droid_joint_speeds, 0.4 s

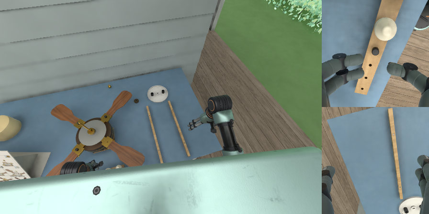R joints -9 10 119 10 -109 -85, 357 -271 247, 0 0 -100, 0 100 0, 126, tips 0 -75 146, 12 74 147, -12 74 147. L joints -37 26 103 23 -65 30, 190 360 79, -1 0 -100, -91 -41 1, 32, tips 0 25 129, 12 -24 131, -12 -24 131. Torso joints 932. Base. Camera 117 -7 917, 50 -5 -86, -10 -99 0

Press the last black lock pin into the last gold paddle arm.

[0.00, 0.01, 0.00, 0.01, 0.00, 0.00, 0.00, 0.000, 0.000, 0.000, 0.000, 0.000, 0.000, 0.000, 0.000, 0.000, 0.00, -0.02, -0.01, -0.02, 0.01, -0.01, 0.74, 0.000, 0.000, 0.000, 0.000, 0.000, 0.000, 0.000, 0.000, 0.000, 0.000, 0.000, 0.000, 0.000]
